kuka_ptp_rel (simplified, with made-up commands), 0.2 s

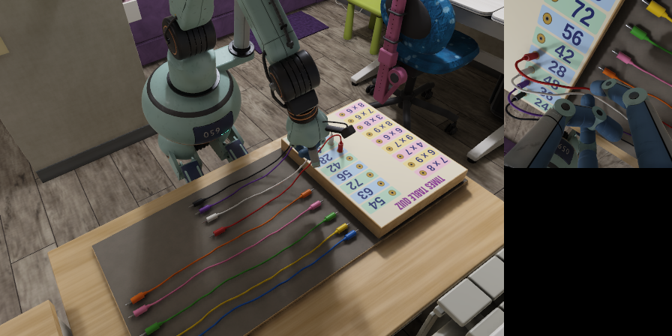R joints 1 16 102 19 52 77, 461 53 133, 0 25 -97, -1 -97 -25, 18, tips 0 28 102, 11 6 146, -10 6 147. Torso joints 120. Base. Camera 948 -387 780, -61 34 -72, 54 84 -7

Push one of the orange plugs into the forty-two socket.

PTP_REL {A1 8.23, A2 5.62, A3 -1.80, A4 14.52, A5 5.52, A6 -17.58}
GRIP(18.4)
